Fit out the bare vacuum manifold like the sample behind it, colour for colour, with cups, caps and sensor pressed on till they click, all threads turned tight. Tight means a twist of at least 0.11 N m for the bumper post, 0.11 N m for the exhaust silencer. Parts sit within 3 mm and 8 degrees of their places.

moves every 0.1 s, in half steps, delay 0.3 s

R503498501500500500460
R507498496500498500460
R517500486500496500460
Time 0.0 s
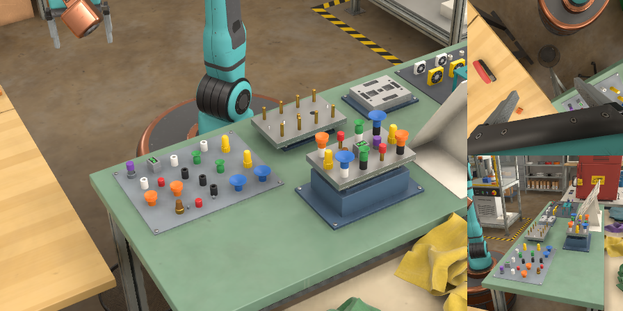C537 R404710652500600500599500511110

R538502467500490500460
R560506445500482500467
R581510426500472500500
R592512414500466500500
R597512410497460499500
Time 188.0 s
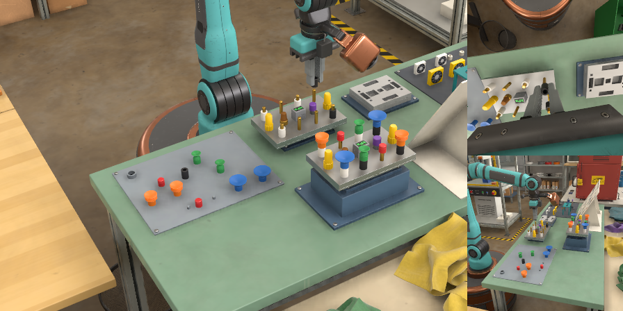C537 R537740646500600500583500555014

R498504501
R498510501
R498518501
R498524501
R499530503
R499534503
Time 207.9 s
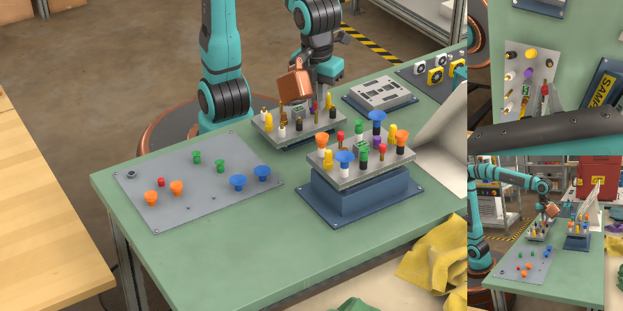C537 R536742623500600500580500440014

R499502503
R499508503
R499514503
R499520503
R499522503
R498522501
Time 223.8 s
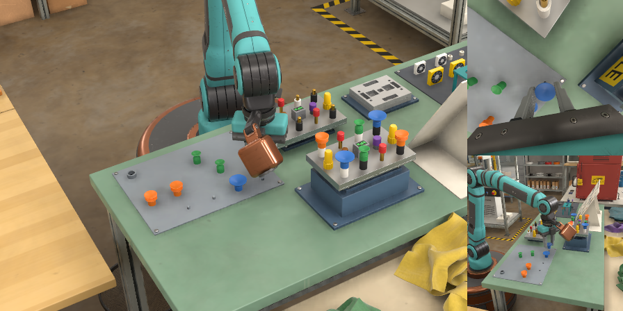C537 R503753585500600500598500480036

R562466615500460500500
R562476615500454500500
R561482613500452500500
R558482609502452499500
R558482608502454499500
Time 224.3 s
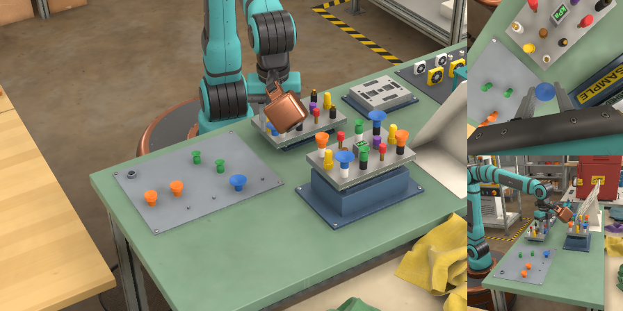C537 R513740602500600500600500499036

R558482609502454499500
R559482613501454497500
R561484617501456497500
R560488615501460497500
R549506594502472499500
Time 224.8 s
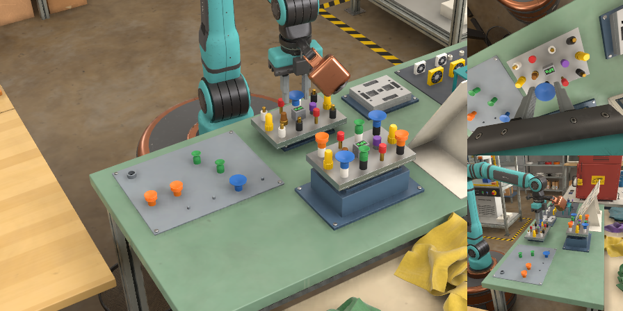C537 R525736625499600500594501534036

R536526566502482499500
R520532536
R509526516
hold
hold
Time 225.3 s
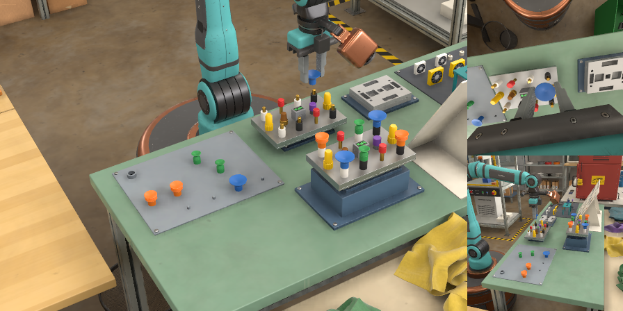C537 R536737645499600500584501555036

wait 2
R498504501
R496510501
R496518501
R499520503
R499522503
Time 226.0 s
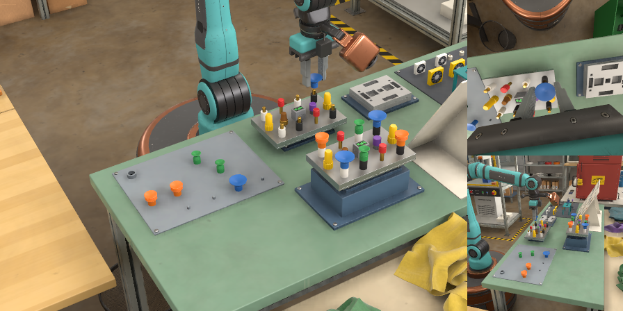C537 R537740646500600500583500555036

R499524503
R499522503
R499518503
R499506503
R498494501
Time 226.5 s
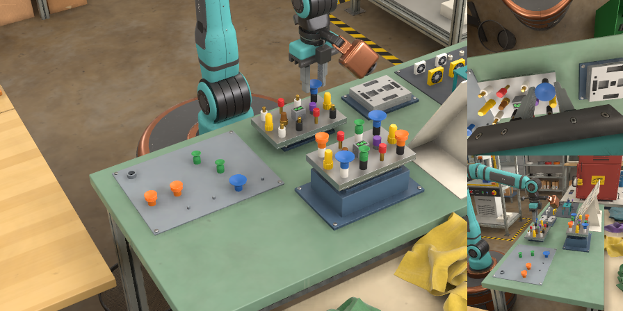C537 R536745646500600501583500555036

R498492501
hold
hold
R499492503499500498510
R499492503499500498509
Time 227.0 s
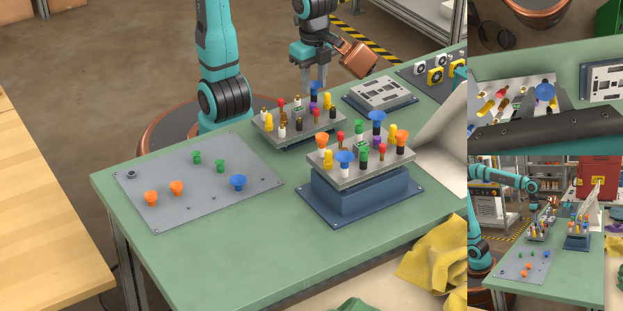C537 R536745646500600500583500555036

hold
R498496501500500500500
R500496500
R498486501
R497472497
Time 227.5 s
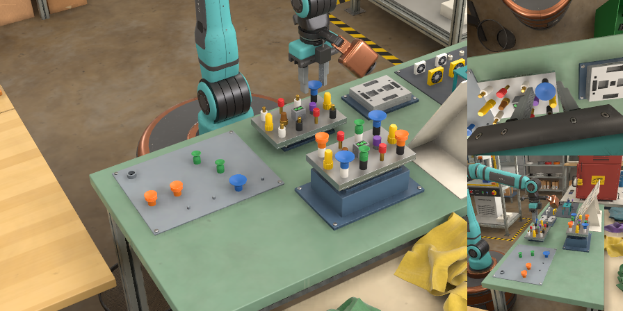C537 R536744646500600500583500555045

R483458480
R468452458500502500507
R450468430
R438488411500504500500
R430506401
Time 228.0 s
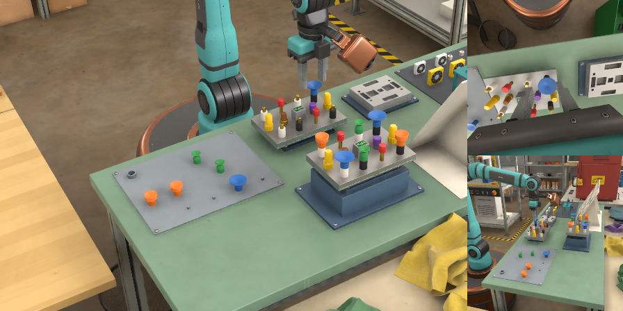C537 R535740644500600500583500555045

R425512398498504501500
R425514396499504503500
R425514396499504503500
R424514394501504502500
R425512396498504501500
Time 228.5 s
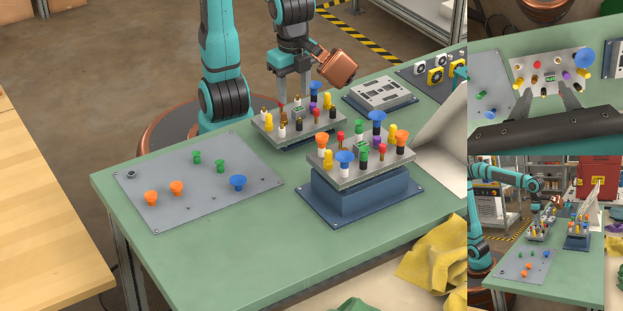C537 R522738625501600500585499553052

R427514395498504501500
R427514395498504501500
R426514394498504501500
R427514395498504501500
R429522403498504501500
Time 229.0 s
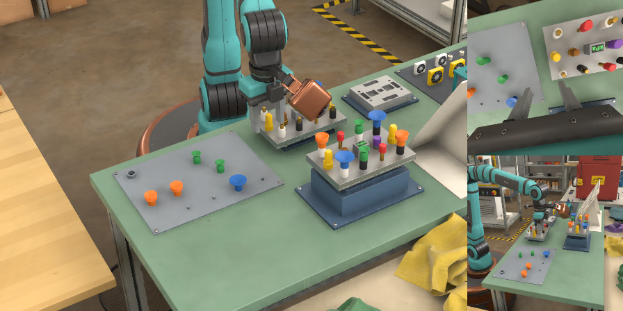C537 R506741602500600500587500550052

R436532413
R455544437501502502500
R473548462
R489538487
R497524497498500501500
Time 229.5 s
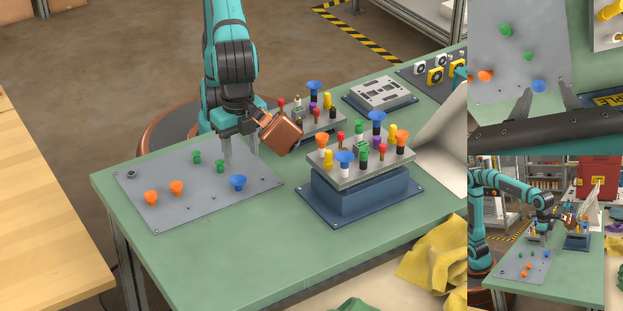C537 R492747581501600500588499548052

R501510502
hold
hold
hold
hold
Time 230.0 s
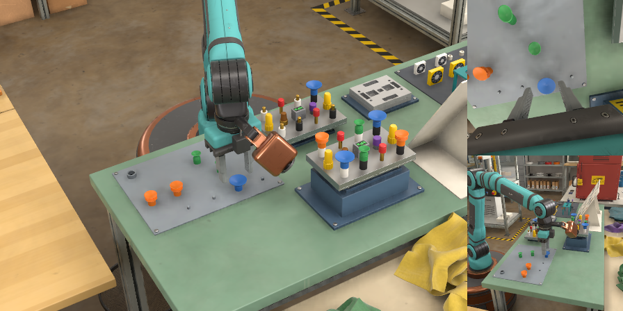C537 R489753578500600500588500547052

hold
R503508501
R504520501
R504530501
R503532501
R501522502
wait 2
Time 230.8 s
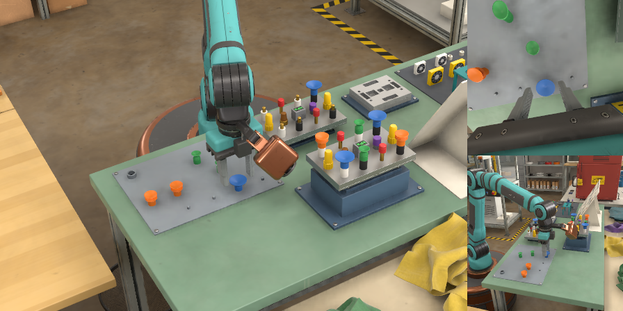C537 R490756577500600500588500547052

R499498503500500500474
hold
hold
hold
hold
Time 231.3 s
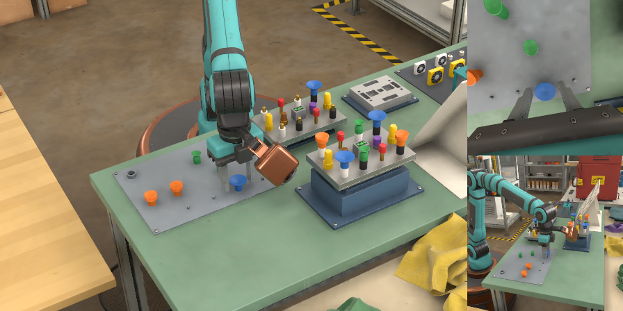C537 R490760577500600500588500547051

hold
R501486502
R503470501
R507444508
R512426519
R531422543500502500500
R549430566500504500500
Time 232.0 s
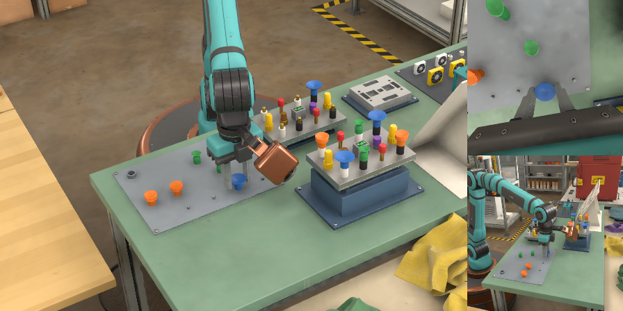C537 R490758577500600500588500547036

R563444585500506500500
R568452594500508500500
R569458596500508500500
R569460596502508499500
R568466594502508499500
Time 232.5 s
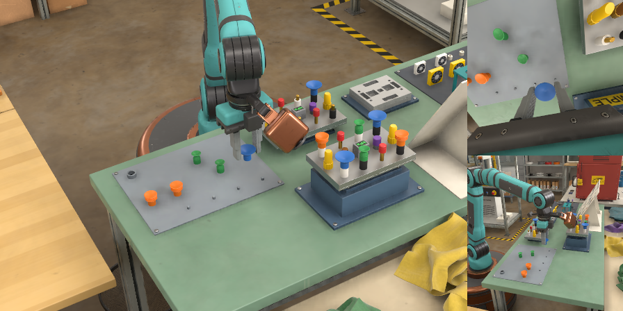C537 R497744587500600500589500546036

R564474589501508497500
R549496568
R531516545
R514524523
R505520509500500500500
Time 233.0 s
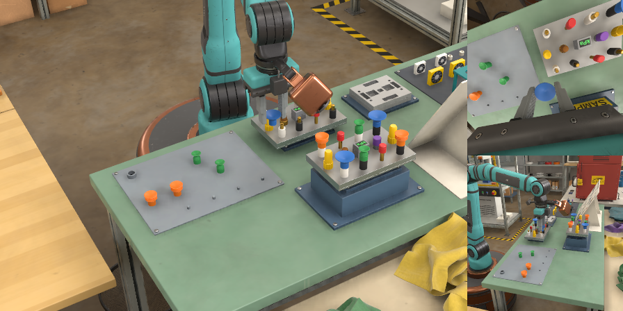C537 R512736607499600500591501540036

hold
hold
hold
hold
R499504503
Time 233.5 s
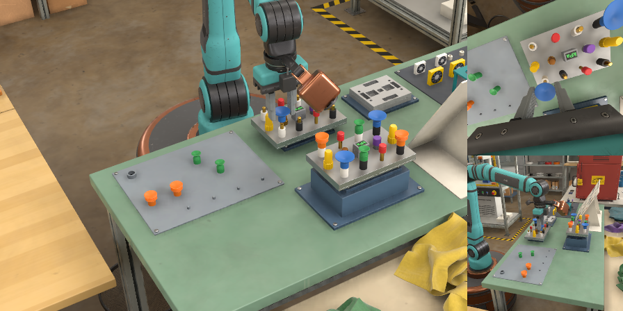C537 R516740612500600500592500539036

R499510503
R499516503
R499520503
R499522503
R499522503
R499522503
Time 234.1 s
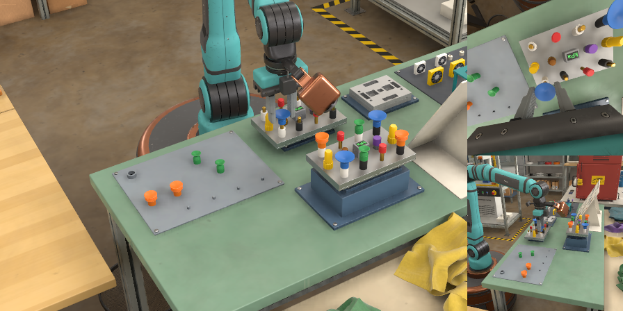C537 R516742612500600500592500539036

R501518502
R501508502
R501496502
R499492503
hold
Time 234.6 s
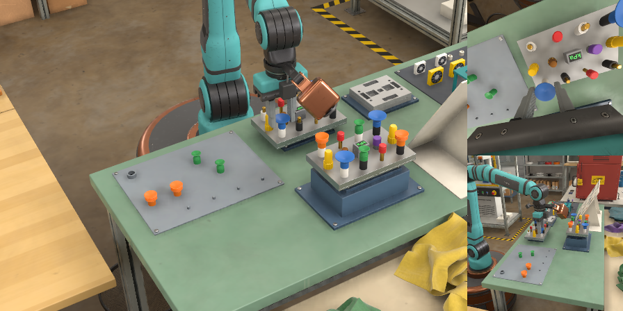C537 R516745612500600499592500539036

hold
hold
R499492503500500500510
R499492503500500500508
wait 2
R500492500
R498478501
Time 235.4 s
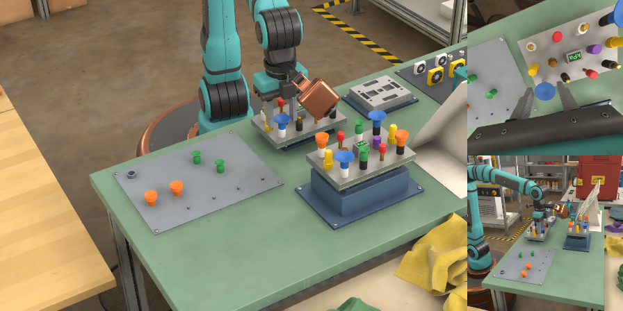C537 R516744612500600500592500539044

R485464492
R459456477
R430466459500500500497
R406488444
R391510436
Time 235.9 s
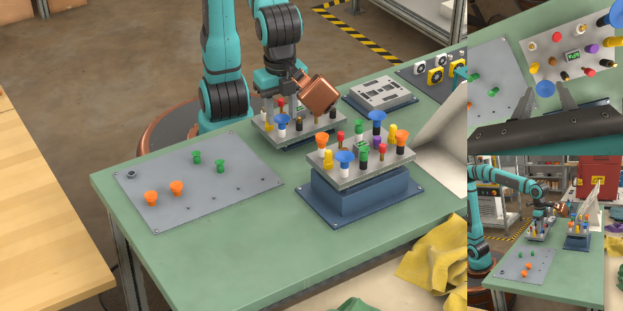C537 R515742612500600500592500539044

R386520432
R383522430
R383524430
R384524432
R386524432
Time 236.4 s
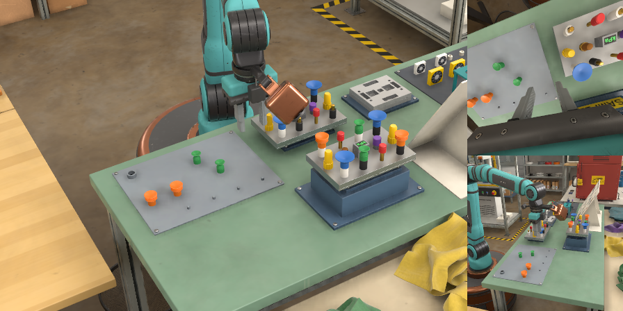C537 R497740600501600500592499539041

R386524432
R388526431
R401532441
R425536457
R454536475
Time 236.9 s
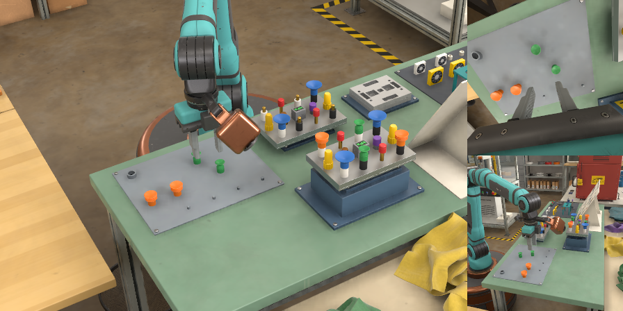C537 R472745585501600500592499539041

R479526488
R492516496
hold
hold
hold
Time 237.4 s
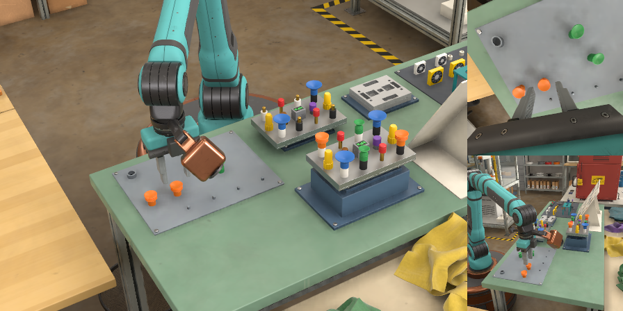C537 R457752576500600500592500539041

hold
hold
hold
R503496501
hold
hold
R503498503
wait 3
R501508502
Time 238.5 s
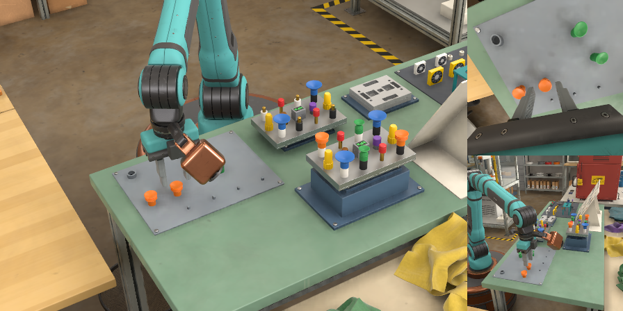C537 R457753576500600500592500539041

R500520500
R500530500
R501532502
R501522502
hold
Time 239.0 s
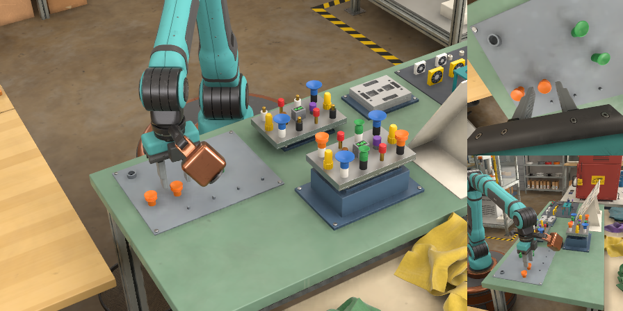C537 R457756576500600500592500539041

R501500502
R501498502500500500474
hold
hold
hold
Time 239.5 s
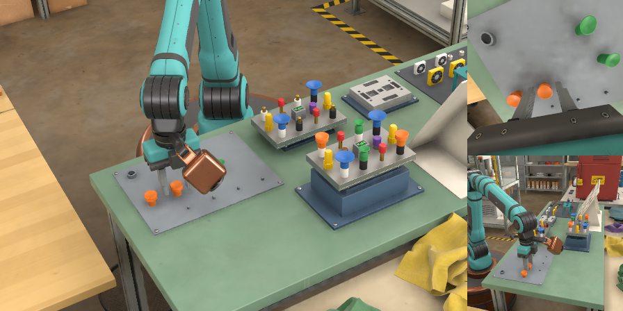C537 R457760576500600500592500539040

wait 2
R501484502
R504468505
R519442513
R542428526500498500500
R570432543
R594446558500496500500
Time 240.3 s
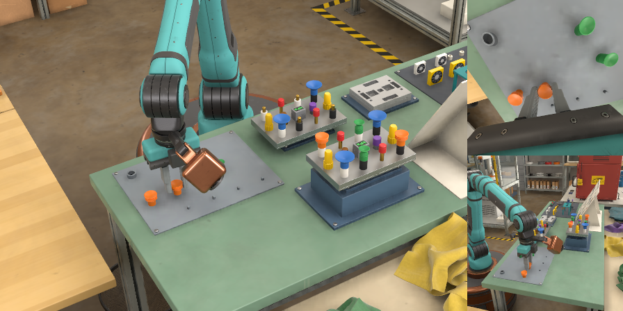C537 R457758576500600500592500539026

R609460566500494500500
R614466568500494500500
R614468568500494500500
R614468568499492498500
R614468568499492498500
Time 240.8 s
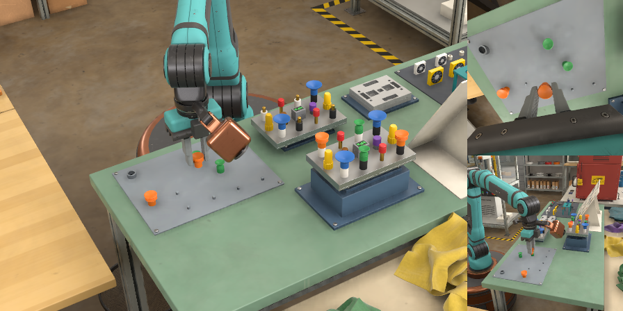C537 R472746584500600500591500541026

R614468568501492497500
R614468568501492497500
R614468568502492499500
R613468571500492500500
R613468571499494498500
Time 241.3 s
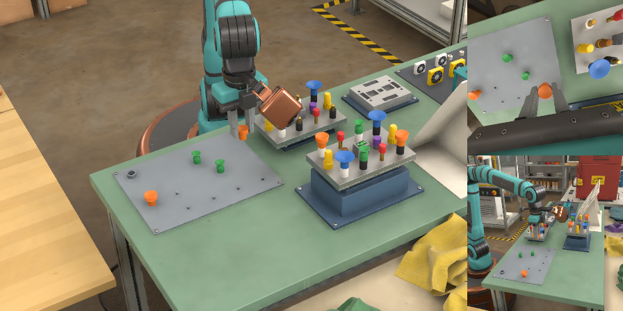C537 R496739599499600500589501546026

R612468569499494498500
R614468568501494497500
R614468568502494499500
R612472567501494497500
R602498562
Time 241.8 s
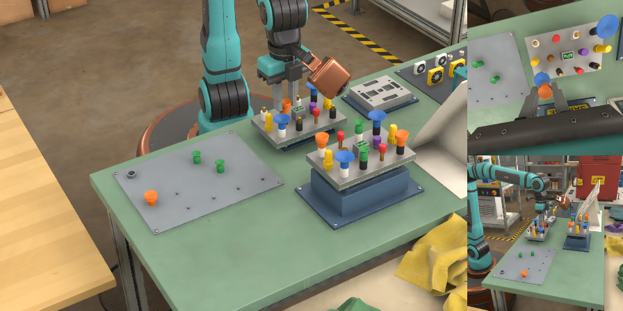C537 R520733613499600499586501551026

R586526552501496497500
R555550535
R527558519
R506546506
R499530503
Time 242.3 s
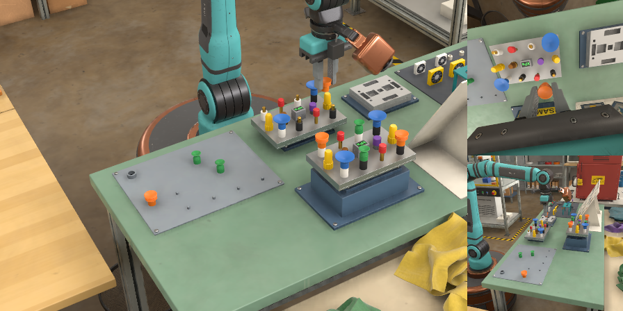C537 R543731627500600500584500554026

R498514501
hold
hold
hold
hold
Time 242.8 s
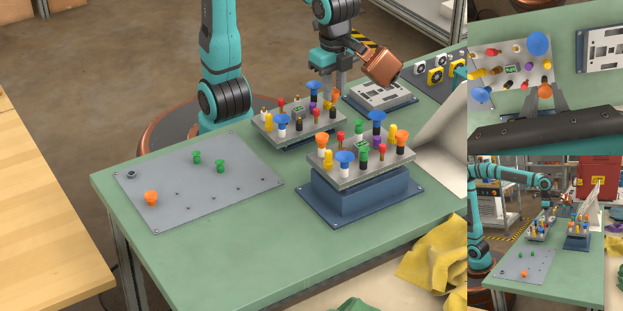C537 R546740629500600500584500555026

hold
R496496501
hold
hold
R497498503
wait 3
R498502501
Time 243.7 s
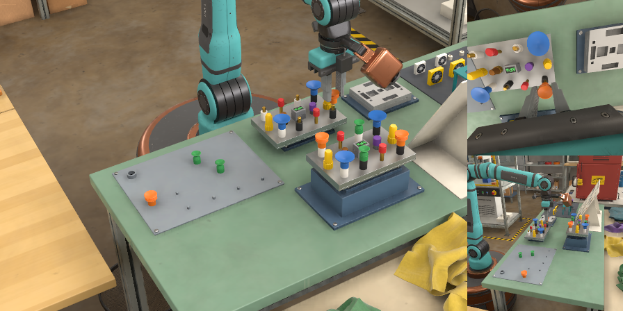C537 R546740629500600500584500555026

R498508501
R498516501
R498520501
R499522503
R499522503
R499522503
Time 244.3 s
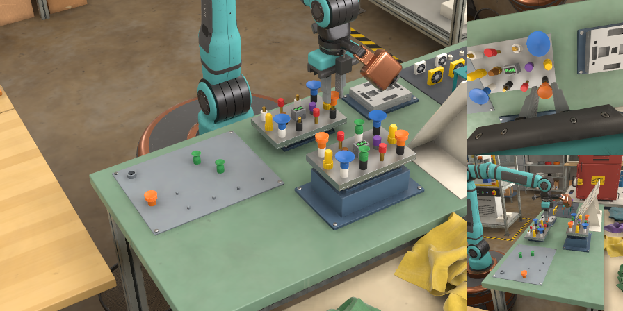C537 R546742629500600500584500555026

R498518501498500501500
R498506501
R498494501
R498490501
hold
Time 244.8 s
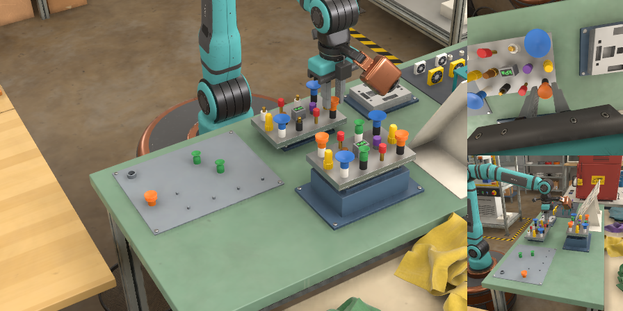C537 R546745629500600500584500555026

hold
hold
R498490501500500500510
R498490501500500500509
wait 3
R499496503
